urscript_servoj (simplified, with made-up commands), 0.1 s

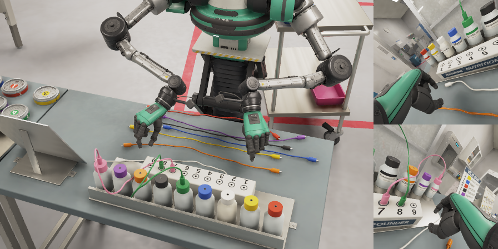R joints 70 35 -93 101 12 -89 110, 557 -141 88, 35 -10 -93, 78 -52 35, 15, tips 15 26 124, 15 68 125, 6 44 73, -10 40 65, -22 39 59. L joints 30 44 -51 118 -2 -86 78, 491 201 75, 23 11 -97, -88 -40 -25, 15, tips 15 -26 125, 15 -68 126, 6 -43 74, -10 -40 66, -22 -39 59. Torso joints 336. Base. Camera 1528 374 1072, -72 -27 -64, -33 94 -3
right: servoj([1.2237, 0.6166, -1.6233, 1.7658, 0.2011, -1.5537, 1.9188])
right: rq_move(215)
right: set_thumb([0.015, 0.026, 0.124])
right: set_index([0.015, 0.068, 0.125])
right: set_middle([0.006, 0.044, 0.073])
right: set_ring([-0.010, 0.040, 0.065])
right: set_little([-0.022, 0.039, 0.059])
left: servoj([0.5176, 0.7743, -0.8861, 2.0512, -0.0291, -1.5051, 1.3569])
left: rq_move(215)
left: set_thumb([0.015, -0.026, 0.125])
left: set_index([0.015, -0.068, 0.126])
left: set_middle([0.006, -0.043, 0.074])
left: set_ring([-0.010, -0.040, 0.066])
left: set_little([-0.022, -0.039, 0.059])
set_torso([0.336])
set_base([0.000, 0.000, 0.0000])

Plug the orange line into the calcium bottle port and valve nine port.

right: servoj([1.2756, 0.6812, -1.6966, 1.8298, 0.2095, -1.5313, 1.7073])
right: rq_move(214)
right: set_thumb([0.015, 0.025, 0.124])
right: set_middle([0.006, 0.044, 0.074])
right: set_little([-0.021, 0.039, 0.059])
left: servoj([0.5712, 0.7886, -0.9314, 2.0327, -0.0102, -1.5646, 1.1990])
left: rq_move(216)
left: set_index([0.015, -0.067, 0.126])
left: set_little([-0.021, -0.039, 0.058])
